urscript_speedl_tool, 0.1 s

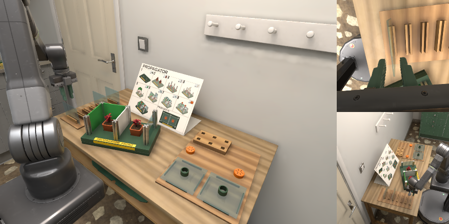R -494 446 898, 1 100 0, 60 0 80, 24. Base. Camera 600, 2 50 87, 100 -4 0

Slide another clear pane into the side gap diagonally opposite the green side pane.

speedl(in_tool([0.003, -0.007, 0.020, 0.00, 0.00, 0.00]), a=5)
rq_move(198)
set_base([0.000, 0.000, 0.00])
